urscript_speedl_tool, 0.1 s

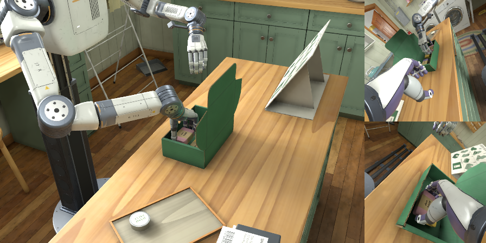R -30 767 1091, -1 100 0, 48 0 88, 73, tips 15 4 125, 21 91 125, 4 92 125, -13 92 122, -27 85 110. L 22 670 1410, 0 98 -22, 0 22 98, 48, tips 15 -15 124, 21 -78 125, 4 -78 125, -12 -79 121, -27 -81 109. Base. Camera 1624, -2 55 84, 100 3 0

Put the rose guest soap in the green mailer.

speedl(in_tool([-0.003, 0.001, 0.064, 0.00, 0.00, 0.00]), a=5) # right
rq_move(100) # right
set_thumb([0.000, 0.000, 0.000]) # right
set_index([0.000, 0.000, 0.000]) # right
set_middle([0.000, 0.000, 0.000]) # right
set_ring([0.000, 0.000, 0.000]) # right
set_little([0.000, 0.000, 0.000]) # right
speedl(in_tool([0.000, 0.000, 0.000, 0.00, 0.00, 0.00]), a=5) # left
rq_move(129) # left
set_thumb([0.000, 0.000, 0.000]) # left
set_index([0.000, 0.000, 0.000]) # left
set_middle([0.000, 0.000, 0.000]) # left
set_ring([0.000, 0.000, 0.000]) # left
set_little([0.000, 0.000, 0.000]) # left
set_base([0.000, 0.000, 0.00])
